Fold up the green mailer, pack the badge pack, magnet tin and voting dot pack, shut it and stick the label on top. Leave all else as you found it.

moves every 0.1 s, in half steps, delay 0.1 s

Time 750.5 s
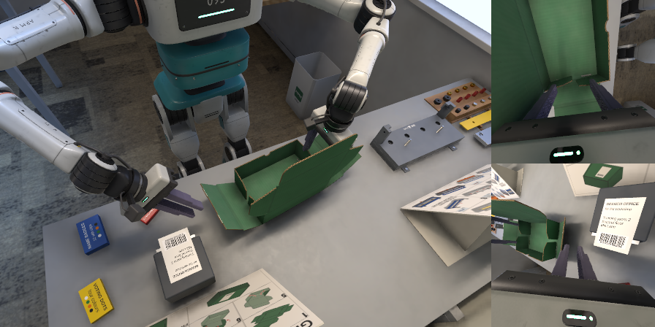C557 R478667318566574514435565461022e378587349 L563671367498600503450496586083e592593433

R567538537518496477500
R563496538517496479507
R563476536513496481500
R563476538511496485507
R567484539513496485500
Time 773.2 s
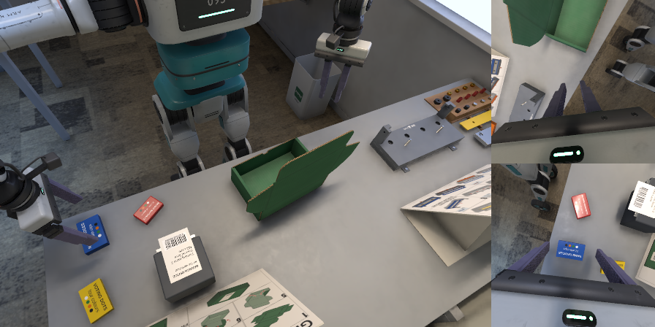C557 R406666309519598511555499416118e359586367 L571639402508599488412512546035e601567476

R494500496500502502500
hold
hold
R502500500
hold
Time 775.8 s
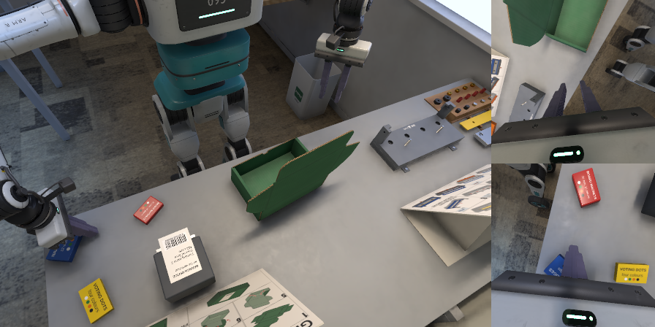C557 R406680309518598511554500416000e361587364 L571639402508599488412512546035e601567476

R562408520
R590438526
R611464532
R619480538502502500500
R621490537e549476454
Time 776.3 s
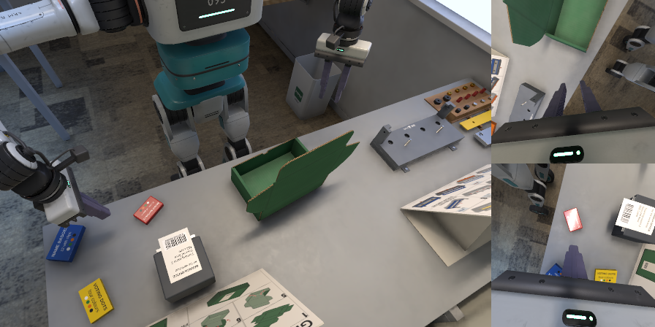C557 R425662314517598511554500416000e363585362 L571639403508599488412512546035e601567476

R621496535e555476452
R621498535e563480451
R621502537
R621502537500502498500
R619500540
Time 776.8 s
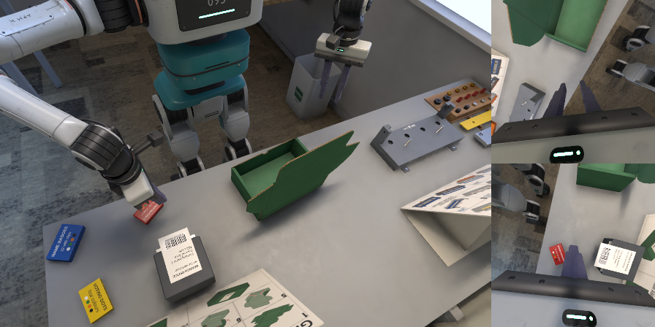C557 R458661324517598512554501416000e380579348 L571639403508599488412512546035e601567476

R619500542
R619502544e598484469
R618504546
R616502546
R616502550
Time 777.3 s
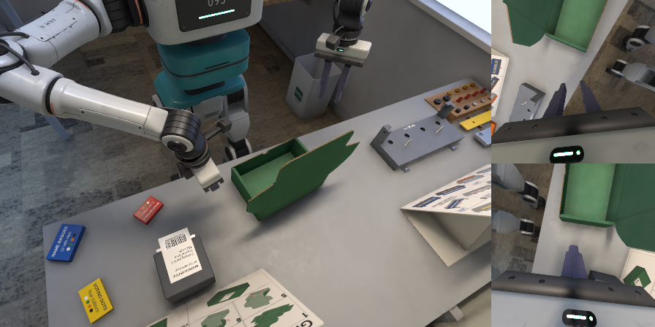C557 R491661336517598511553500415000e407576338 L571639403508599488412512546035e601567476

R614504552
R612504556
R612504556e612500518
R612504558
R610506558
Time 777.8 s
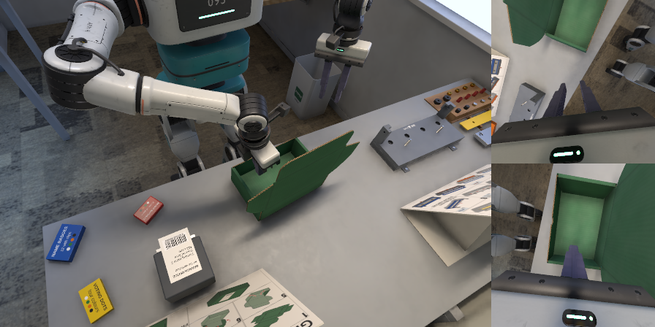C557 R526662352517598511553501415000e445577340 L571639402508599488412512546035e601567476

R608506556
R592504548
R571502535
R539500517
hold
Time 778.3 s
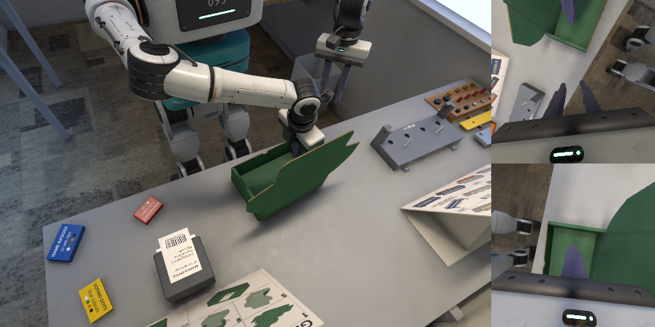C557 R550663365517598511553501415000e466581350 L571639403508599488412512546035e601567476

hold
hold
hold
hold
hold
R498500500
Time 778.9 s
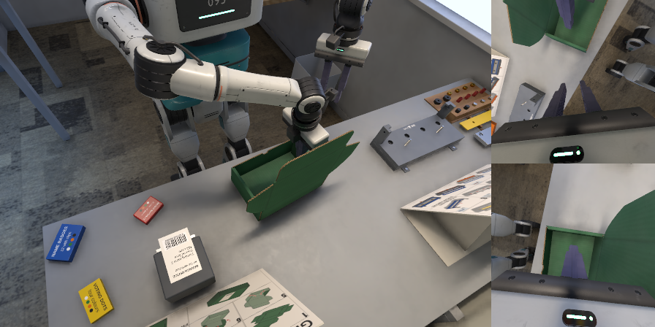C557 R551663365518598511553500415000e465581350 L571639403508599488412512546035e601567476

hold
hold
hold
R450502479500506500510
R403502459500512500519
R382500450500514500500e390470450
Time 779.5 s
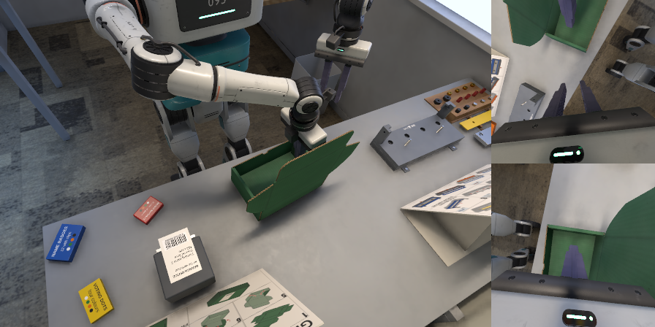C557 R543664362518598510550500413000e455579344 L571640403507599488412512546035e601567477

R382500454500512500528
R384502454500512502500
R382502454502512502512
R382502454502512502500
R382502454500514502510
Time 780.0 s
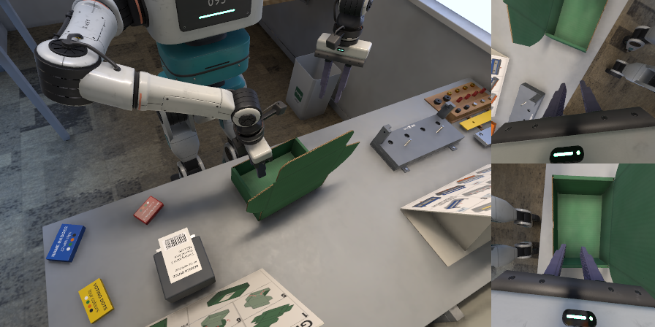C557 R515664351520598508540499409037e430575337 L571639403507599488412512546035e601567477

R384502452500514502500e388492508
R384502454500512502509e387500516
R384502454500512502500e389510524
R382502454500512502510e390510534
R384502454500512502500e399512541
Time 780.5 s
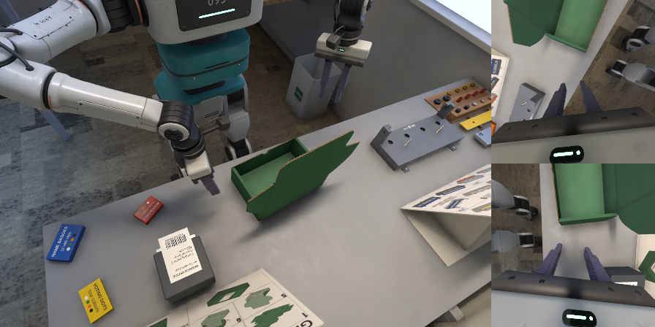C557 R480664337521598506528500404066e391576343 L571639402507599488412512546035e601567477

R386502454500512502509
R384502454500514502500
R384502454500514502510
R384502454500512502500
R386502454500512502509
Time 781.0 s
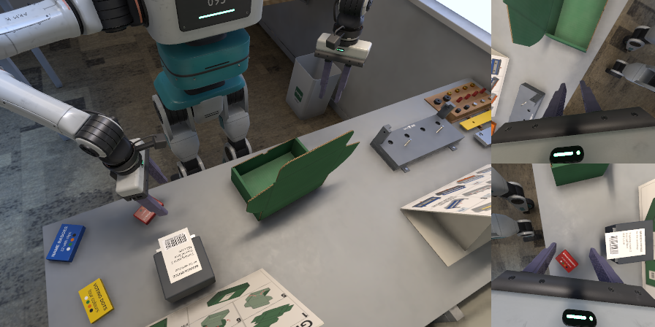C557 R448665325522598503516500401085e367583358 L571639403507599488412512546035e601567477

R386502452500514502500
R386502452500514502510
R384502454500512502500
R384502454500512502509
R386502454500512502500
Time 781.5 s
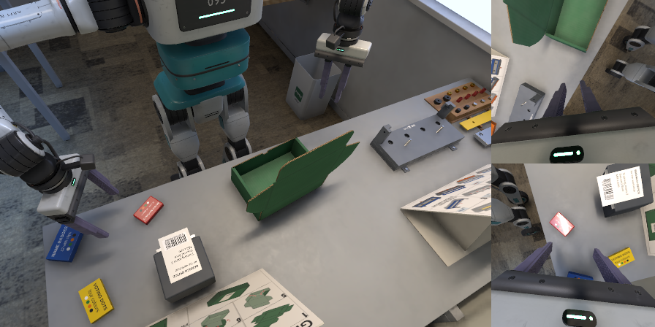C557 R419665314522598501505500400104e357587370 L571639403507599488412512546035e601567477

R391502456498512502506
R405502461498512502500
R428502469500510502500
R461500483
hold
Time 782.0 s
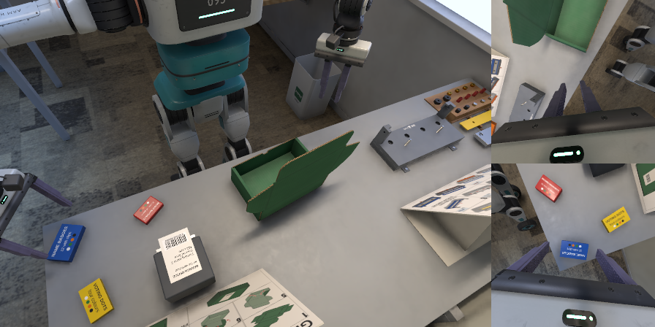C557 R392666303522598499494501400119e354589374 L571639403508599488412512546035e601567476

hold
hold
R500562498
R500618500
R500610500
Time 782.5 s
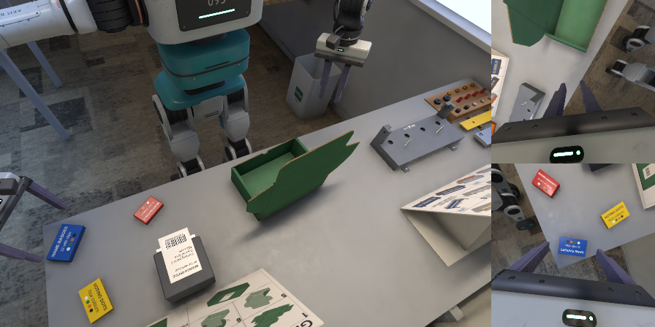C557 R391670302521598499494500400119e355589373 L571639403508599488412512546035e601567476

R500570500498500500460
R500534500498500500460
R500510500498500500460
hold
R500500500500500500460
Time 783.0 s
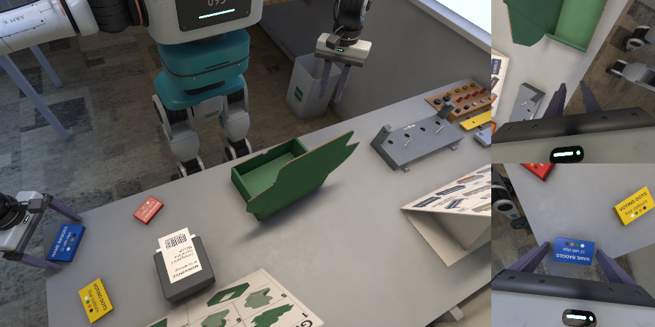C557 R391688302521598498494500400107e358589369 L571639402508599488412512546035e601567476

R500500500500500500460
R500492502500500500490
R500446502500500500490
R506398502500498500490
R533390510502494500500
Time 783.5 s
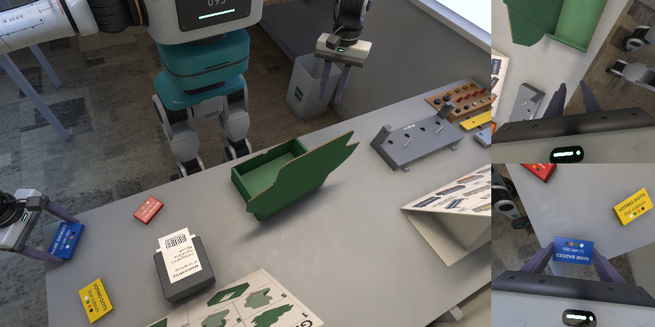C557 R391680303521598498494499400092e355589373 L571639402508599488412512546035e601567476

R566410521502488500500
R594440529502484500500
R613464536500480500500
R621480537500478500500
R623488539502478498500
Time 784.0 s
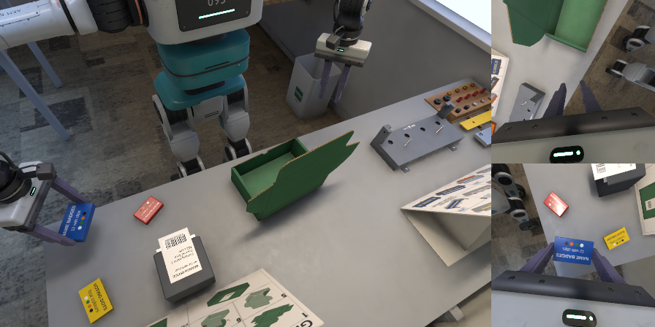C557 R410662309520598501506500400092e356588371 L571639403508599488412512546035e601567476

R621494539502478498500e540480449 Le500500502
R621496539500478498500
R621496537500478498500
R621502541502480498500
R621500539500480498500
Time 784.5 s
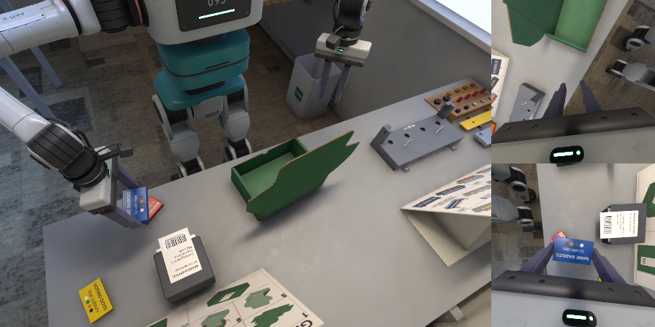C557 R444660319519598505527500404092e369583357 L571639403508599488412512546035e601567476

R621500539500480498500e588482444
R621500541500482498500e595478449
R619500544500484498500
R618502546500486498500
R618502548500488498500
